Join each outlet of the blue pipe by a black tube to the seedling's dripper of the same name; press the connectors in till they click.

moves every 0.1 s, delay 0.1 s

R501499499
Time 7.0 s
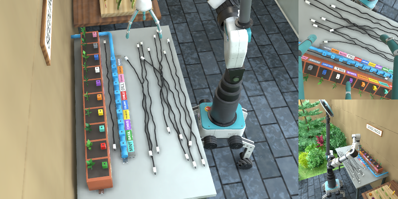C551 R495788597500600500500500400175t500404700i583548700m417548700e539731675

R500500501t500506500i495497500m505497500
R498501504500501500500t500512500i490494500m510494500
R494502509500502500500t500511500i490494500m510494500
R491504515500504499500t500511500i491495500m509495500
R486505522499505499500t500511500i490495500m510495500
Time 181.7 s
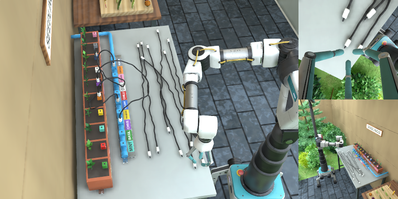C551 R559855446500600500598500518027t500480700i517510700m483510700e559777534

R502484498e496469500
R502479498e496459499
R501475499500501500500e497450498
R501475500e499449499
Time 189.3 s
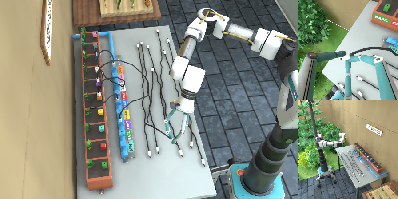C551 R523811446470581450475544586010t500487698i495508693m490505697e567752568

R434505491510488527500e491499479
R433505490510488527500
R433505491509488527500t499531487m543483476
R433506491509488527500
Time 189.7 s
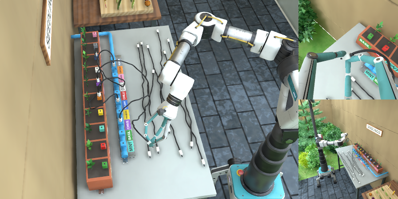C551 R498812444452574453451521584010t500488698i495508693m490505697e564751560

R433507492510488527500t499531487m538478478
R434507491510489527500
R440509491509489525500t499531487
R447513491508490523500m539479478
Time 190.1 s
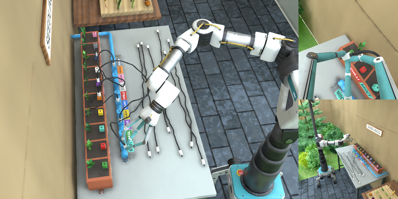C551 R472813441437562453436494577010t500487698i494507693m490505698e561755552

R458519492507491520500
R469524491506493517500e497520480
R480525492504494514500e496519481
R487524492503496511500
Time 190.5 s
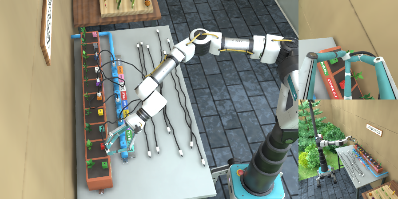C551 R455819437429549450432470567010t500487698i494507693m490505698e559762544

R493519494502497508500
R497514495502498505500
R499507497
hold
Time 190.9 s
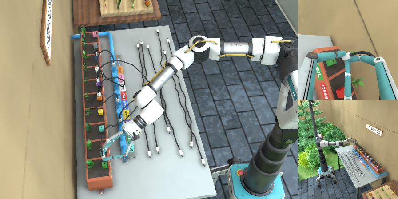C551 R451826435426543448433461563010t500487698i494507693m490505698e558768540

hold
hold
Rt499531487m540480477
hold
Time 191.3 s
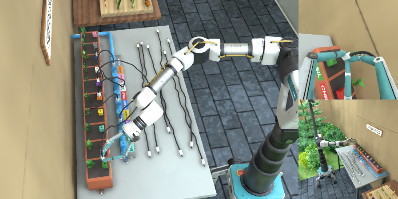C551 R451827435426543448433460563010t500487698i494507693m490505698e558768539

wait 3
R503506498501500500500
R504513498502500500500
R504516498
R503513499
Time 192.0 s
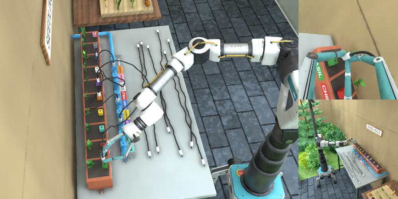C551 R451828435426543448433460562010t500487698i494507693m490505697e558769539

R503510500
R502508500
R502507499
R502507499
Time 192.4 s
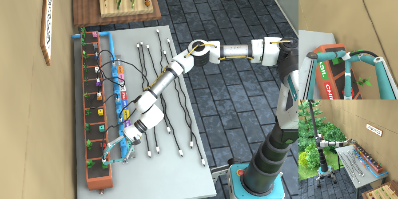C551 R451833435426544449433459562010t500487698i494507693m490505697e559772538

R502507499
R502508499
R502507499501500500500
hold
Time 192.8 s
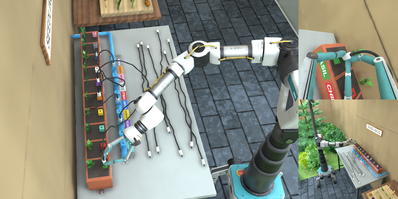C551 R451834435426543448433459562009t500487698i495508693m490505697e559774538

hold
R501506500
hold
hold
R501507500
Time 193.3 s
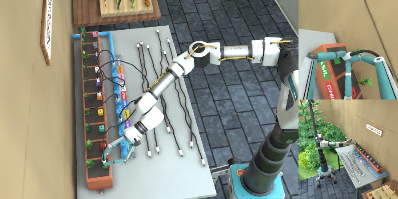C551 R451835435426543448433459562009t500488698i495508693m491506697e559774537

R501509500
hold
Rt499529488m539478477
hold
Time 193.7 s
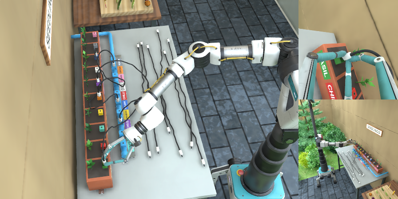C551 R452835435426543448433459562009t500488698i495508693m491506697e559774537

hold
hold
R501510500499500499500t499542478i465469470m552470461
R501512501497500498500t499545476i462467466m555468457
R501515501i461466466
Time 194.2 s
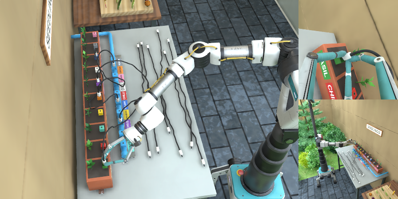C551 R451835435426543448433459562009t500488697i495508693m491506697e559774537

R501516501m555467456
R501518500
R501520500t500546474m555467459
hold
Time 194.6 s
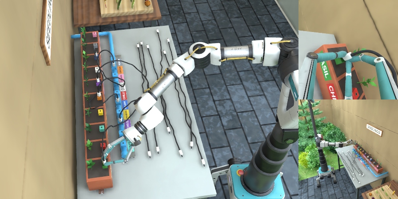C551 R451836435426541446433462563009t500489697i495509693m491507697e559776537

R501519501
hold
hold
R501507500t500542477i464466468m552467461
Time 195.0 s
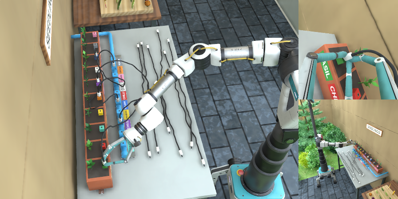C551 R451837434426541446433462563009t500490696i495510693m491508697e559777537

R501499499t500539480i467468473m548470466
R501496499t500536483i470470477m546471470
R501495499t500534484i473471479m544473472
Rt500533485i475472480m543475474
